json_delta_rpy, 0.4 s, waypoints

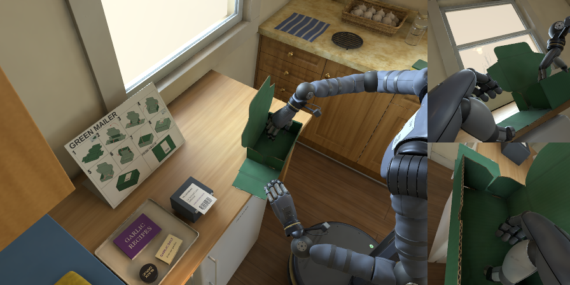R 522 -36 926, 3 -1 -100, 39 92 1, 53, tips 15 13 124, 21 81 126, 4 80 125, -12 82 122, -27 83 109. L 389 231 950, 68 -59 -45, -45 15 -88, 59, tips 15 -8 125, 21 -81 125, 4 -81 125, -12 -82 122, -28 -84 110. Base. Camera 210 882 1957, 38 -53 -76, -81 -58 0

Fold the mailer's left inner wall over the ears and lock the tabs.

{"right": {"position": {"x": 0.2, "y": 1.0, "z": -26.7}, "rotation": {"roll": 0.1, "pitch": -0.3, "yaw": 0.1}, "grip": 0.56, "thumb": {"thumb_x": -0.2, "thumb_y": -0.3, "thumb_z": 0.5}, "index": {"index_x": 0.0, "index_y": 0.2, "index_z": 0.0}, "middle": {"middle_x": 0.0, "middle_y": 0.3, "middle_z": 0.7}, "ring": {"ring_x": 0.0, "ring_y": 0.2, "ring_z": 0.0}, "little": {"little_x": -0.8, "little_y": 0.2, "little_z": 0.0}}, "left": {"position": {"x": -29.9, "y": 3.2, "z": -88.3}, "rotation": {"roll": 3.4, "pitch": -9.3, "yaw": 15.4}, "grip": 0.55, "thumb": {"thumb_x": 0.1, "thumb_y": -5.6, "thumb_z": 0.0}, "index": {"index_x": 0.0, "index_y": 1.0, "index_z": 0.0}, "middle": {"middle_x": 0.0, "middle_y": -0.5, "middle_z": 0.0}, "ring": {"ring_x": 0.0, "ring_y": 0.1, "ring_z": 0.0}, "little": {"little_x": 0.0, "little_y": 0.1, "little_z": 0.0}}}
